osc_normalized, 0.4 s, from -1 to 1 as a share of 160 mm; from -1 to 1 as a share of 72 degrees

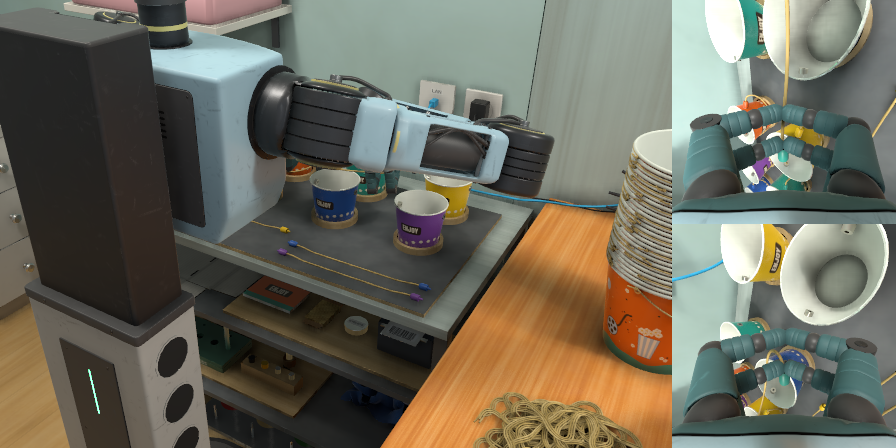R 492 -125 145, 60 5 -80, -75 -31 -58, 0, tips 19 -4 110, 19 7 111, -19 7 110, -19 -7 110. L 488 93 141, 61 1 -80, -79 -5 -61, 0, tips 19 4 110, 19 -7 110, -19 -8 109, -19 7 109. Base. Camera -578 -630 707, 75 44 -50, 51 -86 1

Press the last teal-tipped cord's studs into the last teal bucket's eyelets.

[0.450, 0.074, -0.150, 0.038, -0.015, -0.108, 1.00, 0.000, 0.000, 0.000, 0.000, 0.000, 0.000, 0.000, 0.000, 0.000, 0.000, 0.000, 0.000, 0.469, -0.004, -0.149, 0.001, -0.017, 0.005, 1.00, 0.000, 0.000, 0.000, 0.000, 0.000, 0.000, 0.000, 0.000, 0.000, 0.000, 0.000, 0.000, 0.000, 0.000, 0.000]
